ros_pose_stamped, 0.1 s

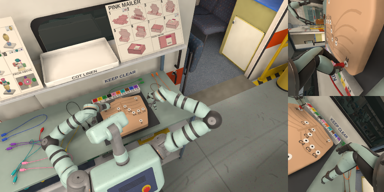R 441 -317 132, 0 0 -100, 100 0 0, 81, tips 13 -10 103, 18 89 104, 3 90 105. L 588 -36 79, 66 0 -75, 5 100 5, 2, tips 12 -29 104, 14 -49 106, 5 -38 53. Base. Camera -223 49 1096, 58 -27 -76, -44 -90 -2
right_pose: {position: {x: 0.4405, y: -0.3175, z: 0.1318}, orientation: {x: -0.707, y: -0.707, z: -0.001, w: 0.001}}
right_gripper: {position: 0.0806}
right_thumb: {thumb_x: 0.0126, thumb_y: -0.0103, thumb_z: 0.1033}
right_index: {index_x: 0.0178, index_y: 0.0890, index_z: 0.1043}
right_middle: {middle_x: 0.0034, middle_y: 0.0896, middle_z: 0.1053}
left_pose: {position: {x: 0.5885, y: -0.0365, z: 0.0789}, orientation: {x: 0.034, y: 0.935, z: 0.015, w: 0.353}}
left_gripper: {position: 0.0017}
left_thumb: {thumb_x: 0.0120, thumb_y: -0.0294, thumb_z: 0.1042}
left_index: {index_x: 0.0135, index_y: -0.0494, index_z: 0.1058}
left_middle: {middle_x: 0.0053, middle_y: -0.0380, middle_z: 0.0525}
base: {forward: 0.0000, left: 0.0000, turn_left: 0.000}

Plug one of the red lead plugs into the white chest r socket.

right_pose: {position: {x: 0.4407, y: -0.3173, z: 0.1319}, orientation: {x: -0.707, y: -0.707, z: 0.000, w: 0.001}}
left_pose: {position: {x: 0.5891, y: -0.0360, z: 0.0776}, orientation: {x: 0.034, y: 0.935, z: 0.016, w: 0.353}}
left_gripper: {position: 0.0000}
left_thumb: {thumb_x: 0.0160, thumb_y: -0.0535, thumb_z: 0.0927}
left_index: {index_x: 0.0183, index_y: -0.0244, index_z: 0.0929}
left_middle: {middle_x: 0.0052, middle_y: -0.0381, middle_z: 0.0531}
base: {forward: 0.0000, left: 0.0001, turn_left: 0.000}
